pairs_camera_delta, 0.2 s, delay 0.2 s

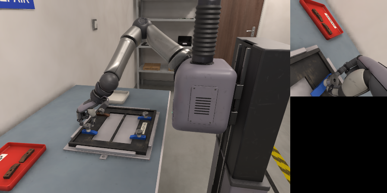R -230 113 777, 0 92 40, -100 0 0, 11, tips 13 22 104, 14 53 105, 6 38 53, -9 37 47. Base. Camera 458, 0 -92 -40

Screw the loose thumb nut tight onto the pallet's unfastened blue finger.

position x=+0 y=+2 z=+1 rotation rx=+0.0 ry=+8.6 rz=+3.7 grip=-11 thumb thumb_x=+2 thumb_y=+17 thumb_z=-5 index index_x=+2 index_y=-15 index_z=-5 middle middle_x=+0 middle_y=+0 middle_z=+1 ring ring_x=+0 ring_y=+0 ring_z=+0
